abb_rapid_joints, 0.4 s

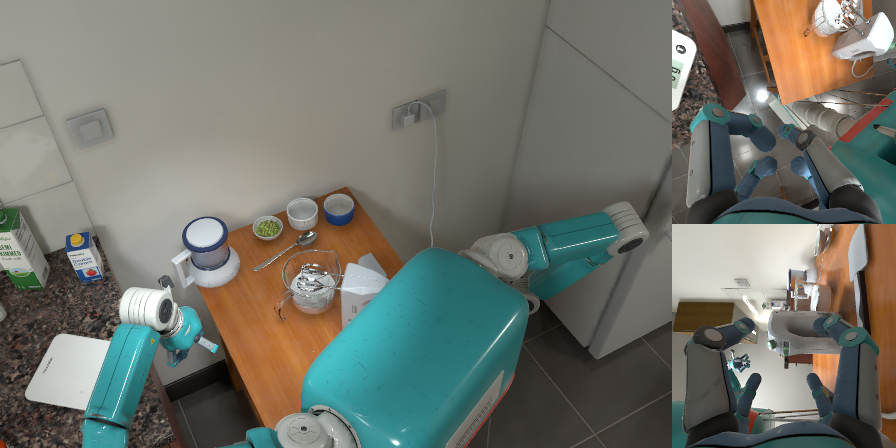R joints -55 71 -25 125 39 54 -148, 173 -334 137, 87 49 5, -32 63 -71, 85, tips 0 -49 123, 49 0 123, 0 49 123, -49 0 123. L joints 87 82 -55 121 -59 83 -18, 366 226 380, 4 -35 -94, 15 -92 35, 6, tips 0 0 123, 19 0 91, 0 -19 91, -19 0 91. Torso joints 437. Base. Camera -345 597 1561, 44 -49 -75, -77 -64 -3
T_ROB_R: MoveAbsJ [-54.7,71.0,-25.3,125.0,38.6,54.1,-148.4], vmax, fine, tool0;
T_ROB_R: g_MoveTo 84.6;
T_ROB_R: Set_thumb [0.0,-49.0,122.7];
T_ROB_R: Set_index [48.9,0.0,122.9];
T_ROB_R: Set_middle [0.0,49.0,122.8];
T_ROB_R: Set_ring [-48.9,0.0,123.0];
T_ROB_L: MoveAbsJ [87.3,82.3,-55.3,120.6,-58.6,82.9,-18.4], vmax, fine, tool0;
T_ROB_L: g_MoveTo 5.7;
T_ROB_L: Set_thumb [0.0,-0.3,123.2];
T_ROB_L: Set_index [19.3,0.0,90.9];
T_ROB_L: Set_middle [0.0,-19.4,90.9];
T_ROB_L: Set_ring [-19.2,0.0,90.6];
Set_torso [437.3];
Set_base [0.0,0.0,0.0];

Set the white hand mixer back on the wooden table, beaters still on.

Stop;
